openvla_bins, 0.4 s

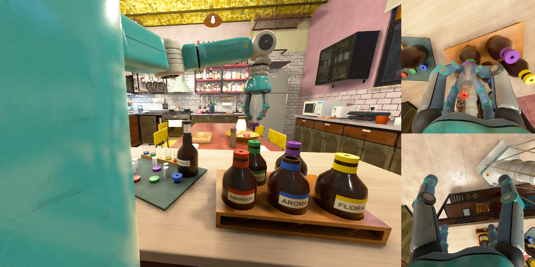R 350 37 -227, 0 98 20, -51 -17 84, 126, tips 0 -73 123, 72 0 123, 0 72 123, -72 0 123. L 185 -57 456, 0 98 20, 94 -7 32, 23, tips 0 18 121, 18 0 122, 0 -19 122, -19 0 122. Base. Head 59 12. Camera 294, 0 -98 -20

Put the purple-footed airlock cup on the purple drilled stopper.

128 128 128 128 128 128 255 128 128 128 128 128 128 128 128 128 128 128 128 188 141 99 127 128 127 18 128 128 128 128 128 128 128 128 128 128 128 128 128 128 128 128 128
